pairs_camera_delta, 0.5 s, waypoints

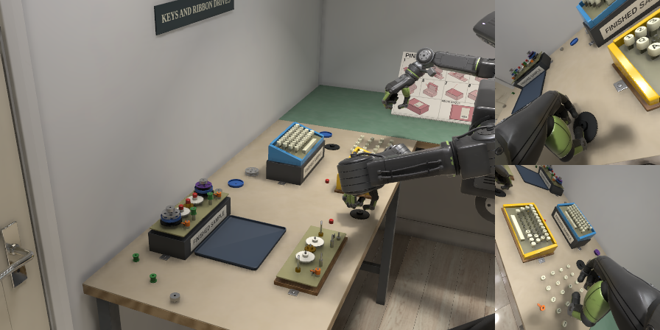R 563 -210 2149, -1 91 41, -99 4 -11, 10, tips 17 29 106, 17 65 108, 6 43 74, -10 40 66, -21 39 59. L 348 141 1751, 0 92 39, 98 9 -20, 9, tips 17 -30 106, 18 -64 108, 7 -44 74, -10 -40 66, -21 -39 59. Base. Camera 1687, 0 -91 -41

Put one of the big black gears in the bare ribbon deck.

R: position x=+0 y=+0 z=+0 grip=+1 thumb thumb_x=+0 thumb_y=+0 thumb_z=+0 index index_x=+0 index_y=+0 index_z=+0 middle middle_x=+0 middle_y=+0 middle_z=+0 ring ring_x=+0 ring_y=+0 ring_z=+0 little little_x=+1 little_y=+0 little_z=+0 | L: position x=+0 y=+4 z=+2 rotation rx=+0.2 ry=-0.1 rz=-0.1 grip=+6 thumb thumb_x=+0 thumb_y=+7 thumb_z=+1 index index_x=-1 index_y=-7 index_z=-1 middle middle_x=+0 middle_y=+0 middle_z=+0 ring ring_x=+0 ring_y=+0 ring_z=+0 little little_x=+0 little_y=+0 little_z=+0 | base forward=+0 left=+0 turn_left=+0.0
